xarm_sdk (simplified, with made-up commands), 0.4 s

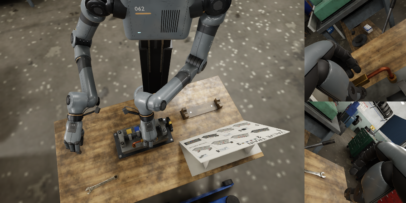R 554 -362 994, 39 -11 -91, 92 -5 40, 14, tips 17 25 124, 25 68 125, 6 44 75, -13 40 67. L 511 -62 956, 7 -11 -99, -95 -30 -4, 28, tips 17 -24 124, 26 -69 125, 6 -69 125, -13 -41 66. Base. Camera 720 -25 1819, -43 0 -90, 1 100 0
right.set_servo_cartesian([554.1, -362.3, 993.7, 156.5, 4.8, 84.7])
right.set_gripper_position(126)
right.move_thumb(16.5, 25.1, 123.7)
right.move_index(25.4, 67.6, 124.7)
right.move_middle(5.6, 44.0, 75.1)
right.move_ring(-13.1, 40.1, 66.6)
left.set_servo_cartesian([510.9, -62.3, 955.7, -177.9, -7.0, -73.1])
left.set_gripper_position(249)
left.move_thumb(16.7, -24.2, 123.9)
left.move_index(25.5, -68.8, 124.8)
left.move_middle(5.6, -68.8, 124.6)
left.move_ring(-13.1, -40.6, 66.3)
base.move(0.0, 0.0, 0.0)

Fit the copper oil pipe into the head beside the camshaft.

right.set_servo_cartesian([554.1, -362.4, 993.6, 156.5, 4.8, 84.7])
right.move_thumb(17.0, 25.6, 123.7)
right.move_index(25.1, 67.7, 124.7)
right.move_middle(5.6, 44.1, 75.2)
right.move_ring(-13.3, 40.2, 66.0)
left.set_servo_cartesian([498.4, -29.6, 1001.2, -175.9, -7.3, -71.9])
left.set_gripper_position(354)
left.move_thumb(16.7, -18.2, 123.9)
left.move_index(26.5, -74.9, 124.8)
left.move_middle(5.6, -74.8, 124.6)
left.move_ring(-13.3, -40.6, 66.4)
